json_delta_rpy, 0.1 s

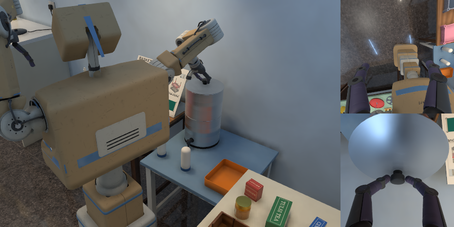R 206 -738 393, 3 -57 -82, 100 5 0, 33, tips 0 -24 146, 0 26 146. L 378 156 660, 0 0 -100, 0 -100 0, 126, tips 0 75 146, 0 -74 147. Base. Camera -886 450 1145, 65 -56 -51, -65 -76 0

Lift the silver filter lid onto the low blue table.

{"right": {"grip": 0.18, "thumb": {"thumb_x": 0.0, "thumb_y": 2.2, "thumb_z": -1.7}, "index": {"index_x": 0.0, "index_y": -7.2, "index_z": -1.4}}}
